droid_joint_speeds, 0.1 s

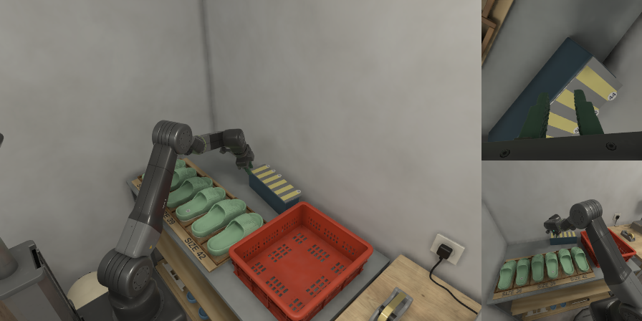R joints -27 55 56 -12 49 -95, 752 241 160, 38 1 -92, 72 62 31, 28. Torso joints 486. Base. Camera -20 -688 1034, 51 65 -56, 78 -63 -3

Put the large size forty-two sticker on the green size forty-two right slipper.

[0.09, 0.40, -0.67, -0.34, 0.22, -1.04, 0.75, 0.000, 0.000, 0.000, 0.00]
